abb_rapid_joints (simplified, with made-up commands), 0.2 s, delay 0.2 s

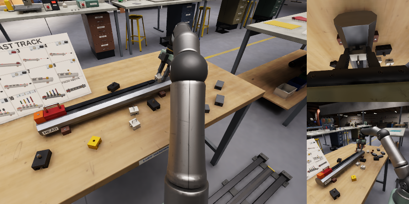R joints 32 39 -5 58 25 100 54, 557 -250 931, -1 46 -89, -100 -2 0, 37. Torso joints 310. Base. Head -30 41. Camera 6 108 1329, 66 -37 -66, -49 -87 0
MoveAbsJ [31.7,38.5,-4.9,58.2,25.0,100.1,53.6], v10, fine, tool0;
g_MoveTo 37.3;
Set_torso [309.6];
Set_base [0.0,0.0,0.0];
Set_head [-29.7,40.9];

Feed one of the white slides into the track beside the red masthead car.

MoveAbsJ [28.2,33.8,-4.4,66.8,25.2,95.3,55.5], v200, fine, tool0;
g_MoveTo 27.3;
